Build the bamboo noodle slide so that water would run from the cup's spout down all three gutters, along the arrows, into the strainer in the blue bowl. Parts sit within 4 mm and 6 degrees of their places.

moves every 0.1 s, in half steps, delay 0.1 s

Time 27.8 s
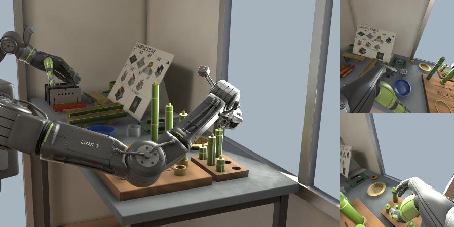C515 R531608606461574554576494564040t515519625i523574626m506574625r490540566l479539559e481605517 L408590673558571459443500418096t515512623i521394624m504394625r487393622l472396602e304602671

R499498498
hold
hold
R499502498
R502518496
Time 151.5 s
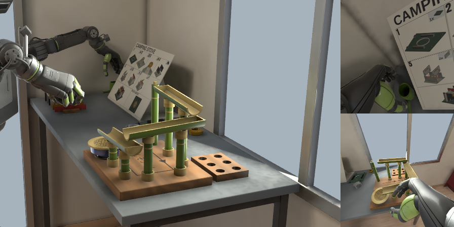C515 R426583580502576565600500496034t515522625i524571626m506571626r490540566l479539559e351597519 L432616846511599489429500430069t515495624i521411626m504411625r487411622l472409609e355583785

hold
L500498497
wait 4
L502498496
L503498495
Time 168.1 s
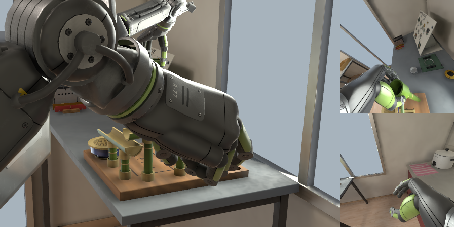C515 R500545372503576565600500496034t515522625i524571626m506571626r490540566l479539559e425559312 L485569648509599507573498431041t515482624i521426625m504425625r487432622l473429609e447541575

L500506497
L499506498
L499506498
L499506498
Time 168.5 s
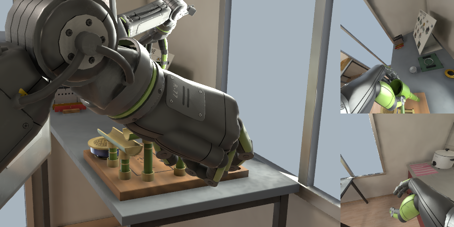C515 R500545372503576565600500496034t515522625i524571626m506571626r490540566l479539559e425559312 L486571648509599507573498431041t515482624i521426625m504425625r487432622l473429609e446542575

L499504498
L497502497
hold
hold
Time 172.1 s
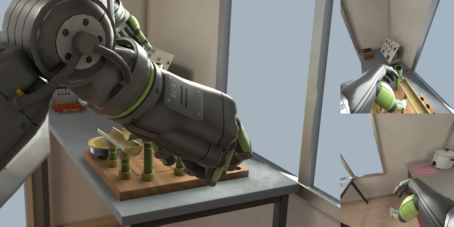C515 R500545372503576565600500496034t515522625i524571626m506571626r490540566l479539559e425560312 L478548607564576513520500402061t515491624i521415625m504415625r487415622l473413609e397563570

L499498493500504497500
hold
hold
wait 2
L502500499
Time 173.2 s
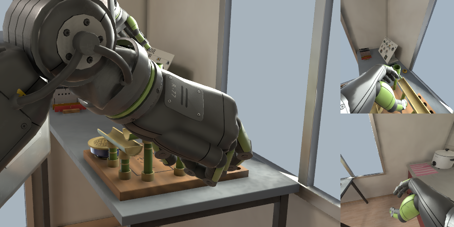C515 R500545372503576565600500496034t515522625i524571626m506571626r490540566l479539559e425560312 L478548605566574512517500402061t515491624i521415625m504415625r487415622l473413609e395565569

hold
hold
hold
hold
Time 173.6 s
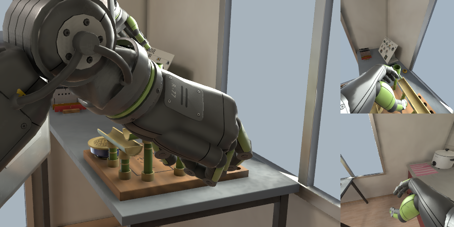C515 R500545372503576565600500496034t515522625i524571626m506571626r490540566l479539559e425560312 L478548605566574512517500402061t515491624i521415625m504415625r487415622l473413609e395565569

hold
hold
hold
hold
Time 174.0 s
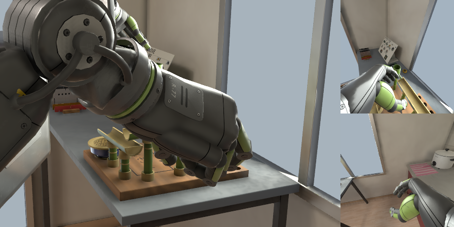C515 R500545372503576565600500496034t515522625i524571626m506571626r490540566l479539559e425560312 L478548605566574512517500402061t515491624i521415625m504415625r487415622l473413609e395565569

done
